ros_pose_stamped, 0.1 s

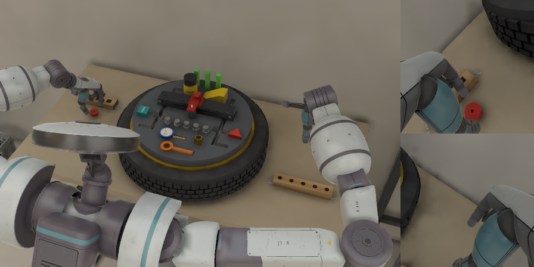R 729 -478 237, 0 -1 -100, 100 0 0, 45, tips 22 13 153, 22 103 155, 9 55 93. L 780 392 51, -1 0 -100, -93 38 1, 31, tips 22 -22 153, 22 -94 155, 8 -55 93. Base. Camera -501 -511 1359, 68 23 -70, 32 -95 0
right_pose: {position: {x: 0.7290, y: -0.4783, z: 0.2374}, orientation: {x: 0.705, y: 0.709, z: -0.001, w: 0.004}}
right_gripper: {position: 0.0454}
right_thumb: {thumb_x: 0.0215, thumb_y: 0.0129, thumb_z: 0.1531}
right_index: {index_x: 0.0216, index_y: 0.1029, index_z: 0.1546}
right_middle: {middle_x: 0.0089, middle_y: 0.0545, middle_z: 0.0931}
left_pose: {position: {x: 0.7799, y: 0.3917, z: 0.0506}, orientation: {x: 0.558, y: -0.830, z: -0.002, w: 0.002}}
left_gripper: {position: 0.0314}
left_thumb: {thumb_x: 0.0215, thumb_y: -0.0222, thumb_z: 0.1532}
left_index: {index_x: 0.0220, index_y: -0.0936, index_z: 0.1547}
left_middle: {middle_x: 0.0082, middle_y: -0.0546, middle_z: 0.0932}
base: {forward: 0.0000, left: 0.0000, turn_left: 0.000}

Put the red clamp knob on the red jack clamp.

right_pose: {position: {x: 0.7292, y: -0.4784, z: 0.2372}, orientation: {x: 0.705, y: 0.709, z: -0.001, w: 0.004}}
right_thumb: {thumb_x: 0.0216, thumb_y: 0.0127, thumb_z: 0.1530}
right_index: {index_x: 0.0218, index_y: 0.1033, index_z: 0.1546}
right_middle: {middle_x: 0.0089, middle_y: 0.0545, middle_z: 0.0924}
left_pose: {position: {x: 0.7802, y: 0.3928, z: 0.0465}, orientation: {x: 0.559, y: -0.829, z: -0.002, w: 0.002}}
left_gripper: {position: 0.0316}
left_thumb: {thumb_x: 0.0216, thumb_y: -0.0223, thumb_z: 0.1533}
left_index: {index_x: 0.0219, index_y: -0.0938, index_z: 0.1547}
left_middle: {middle_x: 0.0081, middle_y: -0.0546, middle_z: 0.0933}
